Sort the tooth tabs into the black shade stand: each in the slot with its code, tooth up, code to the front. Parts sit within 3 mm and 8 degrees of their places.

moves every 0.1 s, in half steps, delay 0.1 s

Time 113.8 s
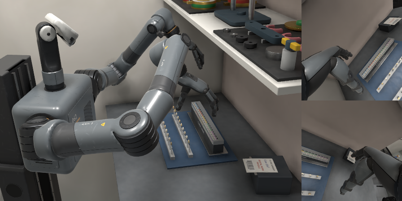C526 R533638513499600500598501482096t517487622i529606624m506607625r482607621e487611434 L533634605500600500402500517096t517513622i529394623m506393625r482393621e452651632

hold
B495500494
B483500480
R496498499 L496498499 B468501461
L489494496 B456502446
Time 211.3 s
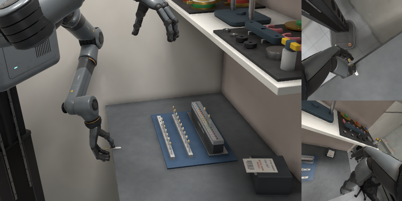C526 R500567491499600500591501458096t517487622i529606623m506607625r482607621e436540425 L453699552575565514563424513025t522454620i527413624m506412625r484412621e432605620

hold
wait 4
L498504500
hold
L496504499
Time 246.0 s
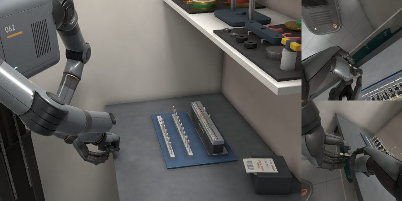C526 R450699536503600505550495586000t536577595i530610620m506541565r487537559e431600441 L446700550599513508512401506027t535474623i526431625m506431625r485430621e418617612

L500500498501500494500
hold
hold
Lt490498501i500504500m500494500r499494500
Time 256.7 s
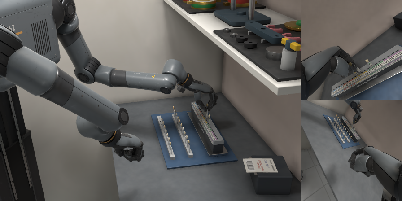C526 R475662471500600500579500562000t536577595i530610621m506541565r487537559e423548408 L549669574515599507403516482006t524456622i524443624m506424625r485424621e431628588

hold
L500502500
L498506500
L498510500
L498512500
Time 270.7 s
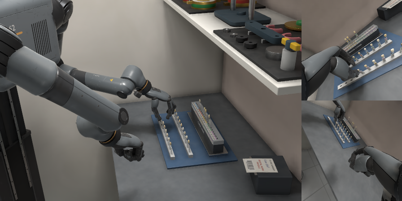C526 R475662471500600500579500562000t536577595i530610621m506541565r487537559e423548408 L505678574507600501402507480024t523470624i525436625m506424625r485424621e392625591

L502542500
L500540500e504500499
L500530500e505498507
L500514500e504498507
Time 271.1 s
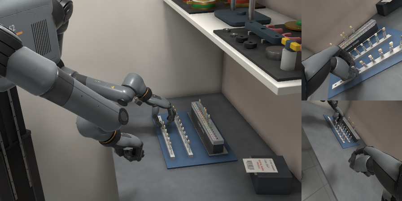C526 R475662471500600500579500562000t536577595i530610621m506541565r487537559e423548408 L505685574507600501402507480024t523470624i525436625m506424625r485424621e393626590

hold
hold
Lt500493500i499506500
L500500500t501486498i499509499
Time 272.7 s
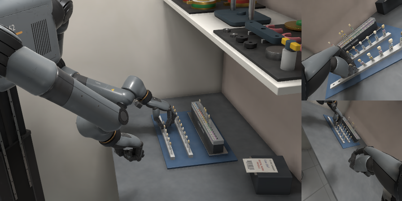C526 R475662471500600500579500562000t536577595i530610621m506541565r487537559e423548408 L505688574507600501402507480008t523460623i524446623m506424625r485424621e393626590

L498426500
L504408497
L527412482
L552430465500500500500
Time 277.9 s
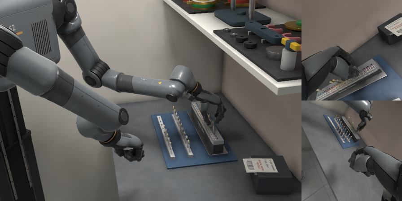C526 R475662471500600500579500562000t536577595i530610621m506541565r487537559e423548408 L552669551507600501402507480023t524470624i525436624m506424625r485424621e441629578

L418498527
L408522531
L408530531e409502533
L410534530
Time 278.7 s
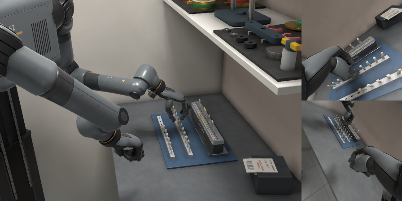C526 R475662471500600500579500562000t536577595i530610621m506541565r487537559e423548408 L517673563507600501402507480023t524470624i525436624m506424625r485424621e405629589

L458516513
L479510506
hold
hold
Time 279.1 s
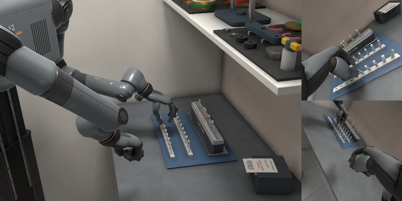C526 R475662471500600500579500562000t536577595i530610621m506541565r487537559e423548408 L506677566507600501402507480023t524470624i525436624m506424625r485424621e395626590

hold
L500510500
L500524500
L500536500
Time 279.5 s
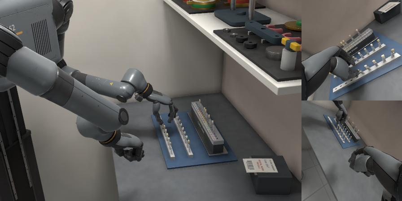C526 R475662471500600500579500562000t536577595i530610621m506541565r487537559e423548408 L507678566507600501402507480023t524470624i525436624m506424625r485424621e395626590

L500542500e506502499
L500538500
L500530500
L500516500
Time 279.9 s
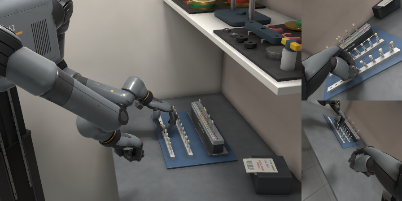C526 R475662471500600500579500562000t536577595i530610621m506541565r487537559e423548408 L507686566507600502402507480023t524470624i525436624m506424625r485424621e395627589

hold
hold
Lt499493500i499506500
Lt500487498i499508499
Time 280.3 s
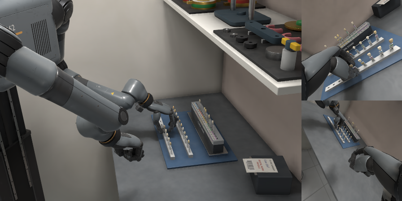C526 R475662471500600500579500562000t536577595i530610621m506541565r487537559e423548408 L507688566507600501402507480023t524470624i525436624m506424625r485424621e396627589

Li499509499
Li499509498
Lt501495499i499509497
Lt501493498i499512495
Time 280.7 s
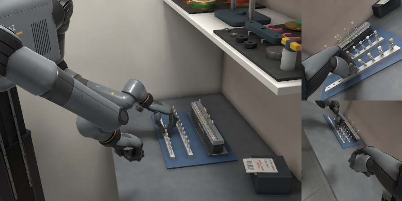C526 R475662471500600500579500562000t536577595i530610621m506541565r487537559e423548408 L507688566507600501402507480009t523460623i524445624m506424625r485424621e396627589

Lt502489496i499513494
Lt502485494i499513494
Lt502484494
Lt502483493
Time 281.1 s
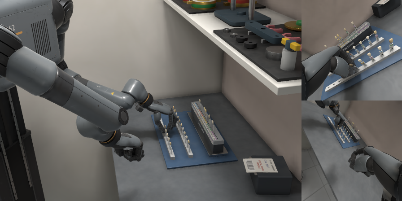C526 R475662471500600500579500562000t536577595i530610621m506541565r487537559e423548408 L507688566507600501402507480008t524460623i524446623m506424625r485424621e396627589

hold
hold
L500480500
L500454500
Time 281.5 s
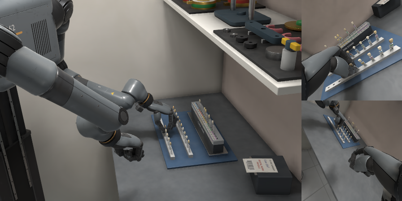C526 R475662471500600500579500562000t536577595i530610621m506541565r487537559e423548408 L507688566507600501402507480008t524459623i524445624m506424625r485424621e396627589

L500426500
L505406497
L527412480500500502500
L552430463
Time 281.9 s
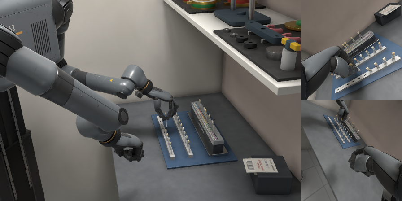C526 R475662471500600500579500562000t536577595i530610621m506541565r487537559e423548408 L508671565507600501402507480008t524459623i524445624m506424625r485424621e395626591

L575462448e592522480
L588488440
L591498437
L589498437
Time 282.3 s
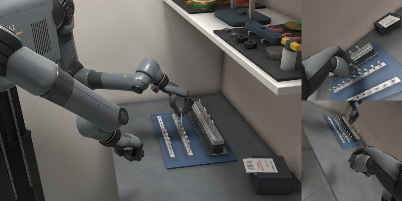C526 R475662471500600500579500562000t536577595i530610621m506541565r487537559e423548408 L524664554506600501402506480008t524459623i524445624m506424625r485424621e413631586

L589498444
L589500454
L582500473
L568504493
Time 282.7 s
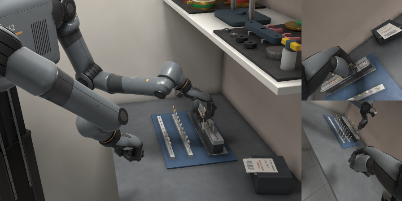C526 R475662471500600500579500562000t536577595i530610621m506541565r487537559e423548408 L544664542506600502402506480008t524459623i524445624m506424625r485424621e434631575

L552514504
L536524507
L517524505
L504520501
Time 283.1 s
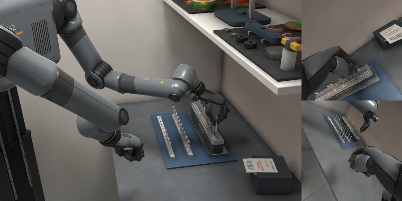C526 R475662471500600500579500562000t536577595i530610621m506541565r487537559e423548408 L554668542506600501402506480008t524459623i524445624m506424625r485424621e444628572

hold
hold
L498500500
hold
hold
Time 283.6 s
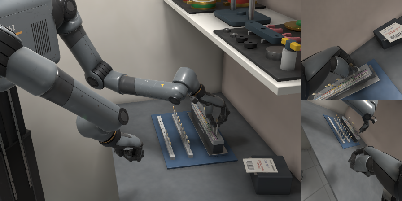C526 R475662471500600500579500562000t536577595i530610621m506541565r487537559e423548408 L554670542506600501402506480008t524459623i524445624m506424625r485424621e444628572

L498504502
L498508502
L498512500
L500512500e502500508
L500512500e502500508
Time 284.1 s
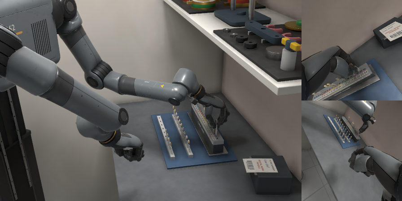C526 R475662471500600500579500562000t536577595i530610621m506541565r487537559e423548408 L554671543506600501402506480008t524459623i524445624m506424625r485424621e444628572

L500510502e500500502
L500510500
L500510500
L500512498
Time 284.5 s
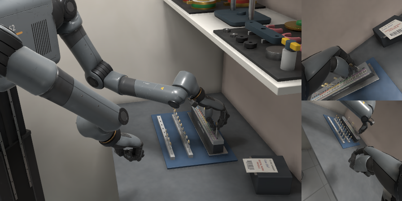C526 R475662471500600500579500562000t536577595i530610621m506541565r487537559e423548408 L554674543506600501402506480008t524459623i524445624m506424625r485424621e444628573

L500512500
L500508500
hold
L498502500
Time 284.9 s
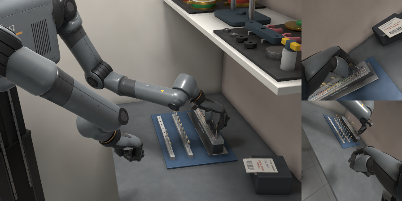C526 R475662471500600500579500562000t536577595i530610621m506541565r487537559e423548408 L554676543506600501402506480007t524459623i524445624m506424625r485424621e444628572

hold
hold
Lt500515501i501494500
Lt501515500
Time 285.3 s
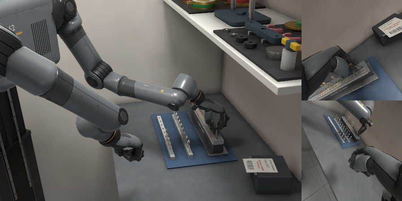C526 R475662471500600500579500562000t536577595i530610621m506541565r487537559e423548408 L554676543506600501402507480007t524459623i524445624m506424625r485424621e444628572

Lt502515500i501494500
Lt500509500i501493500
Lt499500501i500495501
Lt498497501i500497501
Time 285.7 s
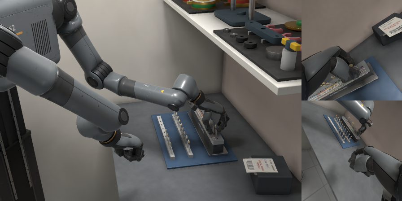C526 R475662471500600500579500562000t536577595i530610621m506541565r487537559e423548408 L554677543506600501402506480027t525475623i525438623m506424625r485424621e444628572

Lt499495501
hold
hold
hold
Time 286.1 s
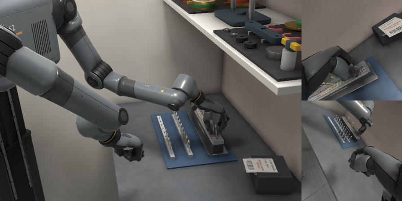C526 R475662471500600500579500562000t536577595i530610621m506541565r487537559e423548408 L554676543506600501402506480025t523471624i525435624m506424625r485424621e444628572

hold
L500482500
L498462500
L487444505
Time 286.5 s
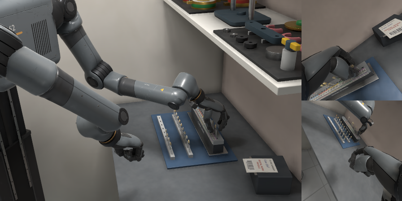C526 R475662471500600500579500562000t536577595i530610621m506541565r487537559e423548408 L554674543506600501402507480024t523470624i525435624m506424625r485424621e444628572

L469438510
L443462520
L418496527
L408522531
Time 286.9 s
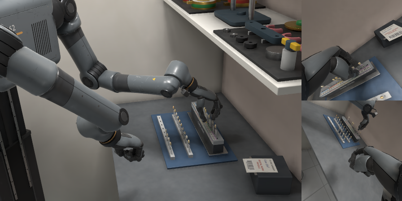C526 R475662471500600500579500562000t536577595i530610621m506541565r487537559e423548408 L545664546507600501402507480024t523470624i525435624m506424625r485424621e439630576

L408530531
L410534528e409500535
L412534528
L414534527
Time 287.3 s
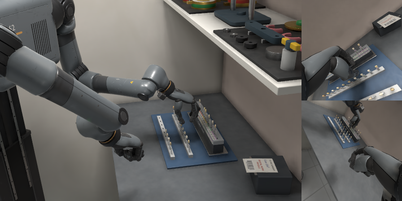C526 R475662471500600500579500562000t536577595i530610621m506541565r487537559e423548408 L525670553507600501402507480024t523470624i525435624m506424625r485424621e419632583

L418532527
L435526521
L458518513
L481508506
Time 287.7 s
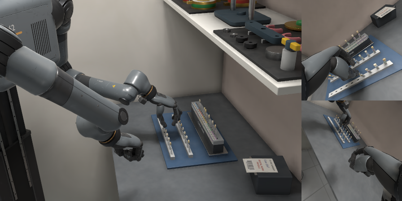C526 R475662471500600500579500562000t536577595i530610621m506541565r487537559e423548408 L509676558507600502402507480024t523470624i525435624m506424625r485424621e401629587

hold
L500502500
hold
L500502500
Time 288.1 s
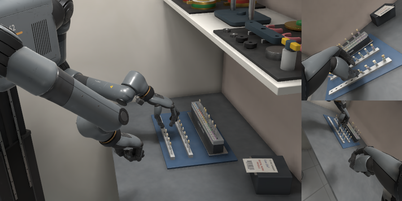C526 R475662471500600500579500562000t536577595i530610621m506541565r487537559e423548408 L508677558506600502402507480024t523470624i525435624m506424625r485424621e398628588

L500510500
L500522500
L500536500
L500544500
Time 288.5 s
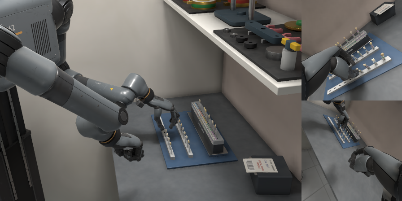C526 R475662471500600500579500562000t536577595i530610621m506541565r487537559e423548408 L508681558506600501402506480024t523470624i525435624m506424625r485424621e398628587

L500538500
L500528500
L500516500
hold
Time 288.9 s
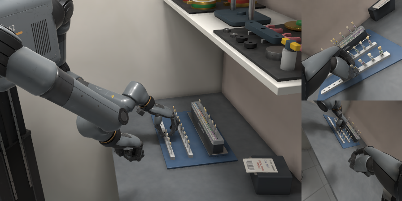C526 R475662471500600500579500562000t536577595i530610621m506541565r487537559e423548408 L508688558506600502402506480024t523470624i525435624m506424625r485424621e398629586

hold
hold
Lt500486498i499507500
hold
Li499508499
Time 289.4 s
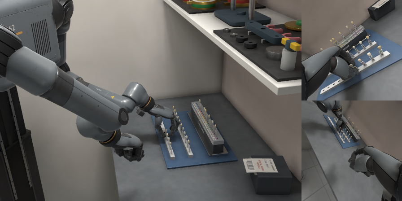C526 R475662471500600500579500562000t536577595i530610621m506541565r487537559e423548408 L508688558506600501402507480015t523463624i525439624m506424625r485424621e398629586

Li499509498
Lt501497499i499511497
Lt502495498i499512496
Lt502494497i499513494
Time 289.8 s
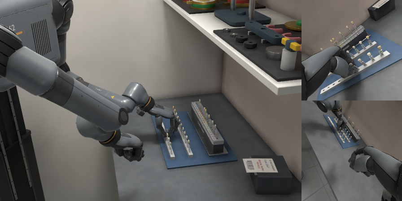C526 R475662471500600500579500562000t536577595i530610621m506541565r487537559e423548408 L508688558506600501402507480009t523460623i524445624m506424625r485424621e398629586

Lt502492497i499513494
Lt501489496i499513494
Lt501486494i499513494
hold
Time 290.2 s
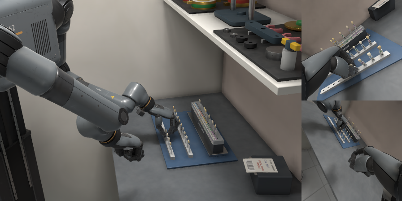C526 R475662471500600500579500562000t536577595i530610621m506541565r487537559e423548408 L508688558506600501402507480009t524461623i524447623m506424625r485424621e398629586

hold
L500482500e500496512
L500460500
L500434502
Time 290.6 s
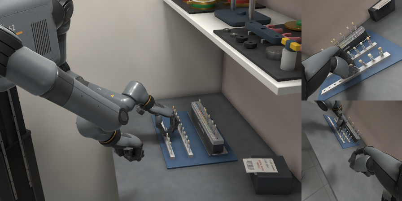C526 R475662471500600500579500562000t536577595i530610621m506541565r487537559e423548408 L508686558506600501402507480008t524461623i524447623m506424625r485424621e399629587

L501416504
L517412515
L536422529
L558454544
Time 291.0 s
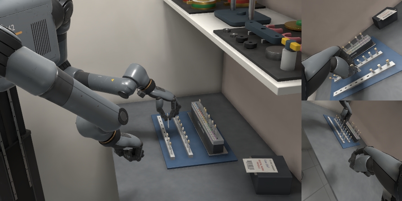C526 R475662471500600500579500562000t536577595i530610621m506541565r487537559e423548408 L510668560507600501402507480008t524461623i524447623m506424625r485424621e400628589

L575484556500502500500e563498528
L582498563
L582498563
L580498555
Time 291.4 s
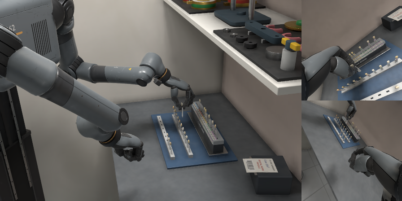C526 R475662471500600500579500562000t536577595i530610621m506541565r487537559e423548408 L527665573506600501402506481008t524461623i524447623m506424625r485424621e413628594

L578500546
L569500531
L558502517
L544514507
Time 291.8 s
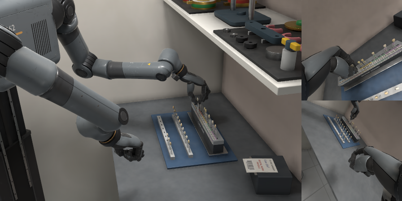C526 R475662471500600500579500562000t536577595i530610621m506541565r487537559e423548408 L543665581506600501402506481008t524461623i524447623m506424625r485424621e427626596

L531524504
L515524503
L504518501
L500510498
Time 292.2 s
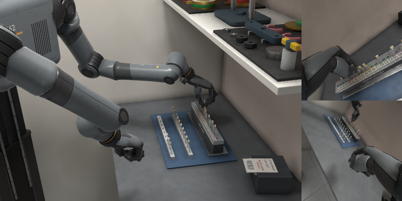C526 R475662471500600500579500562000t536577595i530610621m506541565r487537559e423548408 L549669582506600501402506481008t524461623i524447623m506424625r485424621e434625594

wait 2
L498500500
hold
L502500502
L505500503
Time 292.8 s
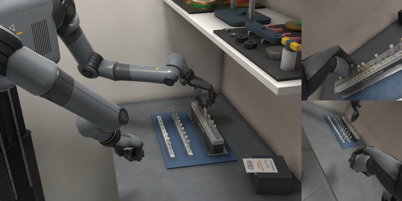C526 R475662471500600500579500562000t536577595i530610621m506541565r487537559e423548408 L549670582507600501402507481008t524461623i524447623m506424625r485424621e433625594

L505500503
hold
hold
hold
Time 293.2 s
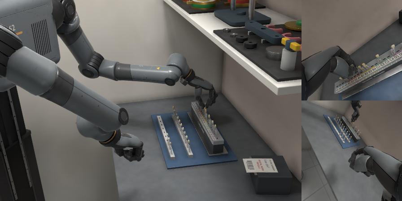C526 R475662471500600500579500562000t536577595i530610621m506541565r487537559e423548408 L549670582507600501402507481008t524461623i524447623m506424625r485424621e434625594

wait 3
L500502500
L498506500
L498508500
L498510500
L500500500
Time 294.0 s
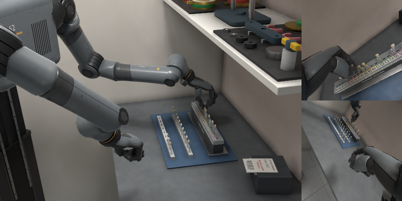C526 R475662471500600500579500562000t536577595i530610621m506541565r487537559e423548408 L549671583507600501402507481008t524460623i524447623m506424625r485424621e434625594

hold
Li500505498
Li499507497
Li499509496
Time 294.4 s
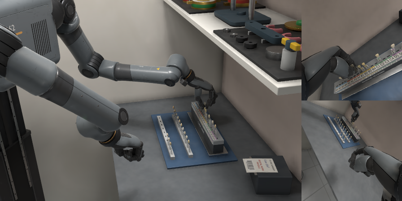C526 R475662471500600500579500562000t536577595i530610621m506541565r487537559e423548408 L549671583507600501402507481008t524460623i524446623m506424625r485424621e434625594

Lt501489496i499512495
Li499513494
L500498500
L500492500
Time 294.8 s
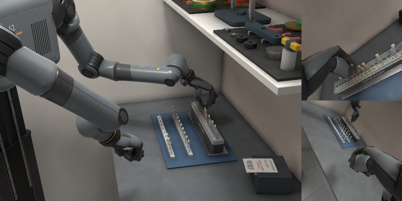C526 R475662471500600500579500562000t536577595i530610621m506541565r487537559e423548408 L549671583507600501402507481008t524460622i524446623m506424625r485424621e434625594

hold
L500496500
hold
L500498500
